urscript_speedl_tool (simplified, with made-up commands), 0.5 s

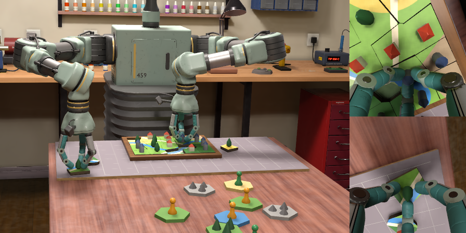R -253 512 1561, 0 100 0, -81 0 59, 26, tips 0 -21 146, 18 10 147, -18 11 146. L 43 508 1848, -1 100 2, -18 -3 98, 10, tips 0 14 146, 11 -7 145, -11 -6 145. Base. Camera 1299, 1 23 97, 100 -3 0

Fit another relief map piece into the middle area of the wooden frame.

right: speedl(in_tool([0.000, 0.001, 0.001, 0.00, 0.00, 0.00]), a=5)
right: rq_move(234)
right: set_thumb([0.000, 0.014, 0.000])
right: set_index([-0.016, -0.011, -0.002])
right: set_middle([0.012, -0.007, -0.001])
left: speedl(in_tool([0.000, 0.000, 0.000, 0.00, 0.00, 0.00]), a=5)
left: rq_move(228)
left: set_thumb([0.000, 0.025, 0.009])
left: set_index([0.026, -0.017, 0.013])
left: set_middle([-0.025, -0.015, 0.011])
set_base([0.000, 0.000, 0.000])
